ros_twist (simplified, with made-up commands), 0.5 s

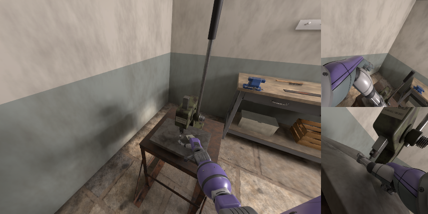R 547 -357 -19, 42 -14 -90, 85 -28 44, 0, tips 101 66 62, 20 111 122, 6 40 64, -10 37 59. L 316 28 808, 26 -78 -57, -95 -30 -2, 96, tips 15 12 123, 21 -106 124, 4 -106 125, -13 -107 122. Camera 102 -22 656, 80 -21 -56, -25 -97 0

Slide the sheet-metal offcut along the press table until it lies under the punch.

right_twist: {linear: {x: 0.044, y: 0.092, z: 0.003}, angular: {x: 0.00, y: -0.01, z: 0.18}}
right_gripper: {position: 0.001}
right_thumb: {thumb_x: 0.000, thumb_y: 0.000, thumb_z: 0.000}
right_index: {index_x: 0.000, index_y: 0.000, index_z: 0.000}
right_middle: {middle_x: 0.000, middle_y: 0.000, middle_z: 0.000}
right_ring: {ring_x: 0.000, ring_y: 0.000, ring_z: 0.000}
left_twist: {linear: {x: 0.000, y: 0.000, z: 0.000}, angular: {x: 0.00, y: 0.00, z: 0.00}}
left_gripper: {position: 0.096}
left_thumb: {thumb_x: 0.000, thumb_y: 0.000, thumb_z: 0.000}
left_index: {index_x: 0.000, index_y: 0.000, index_z: 0.000}
left_middle: {middle_x: 0.000, middle_y: 0.000, middle_z: 0.000}
left_ring: {ring_x: 0.000, ring_y: 0.000, ring_z: 0.000}
